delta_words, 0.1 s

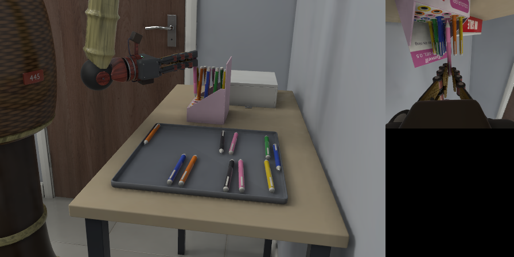R -5 170 1070, 83 -7 55, -55 -2 83, 9. Base. Camera 347, 1 34 94, 100 -2 0

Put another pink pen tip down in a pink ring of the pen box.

R right 1 down 2 away 1 close 9 B500500500
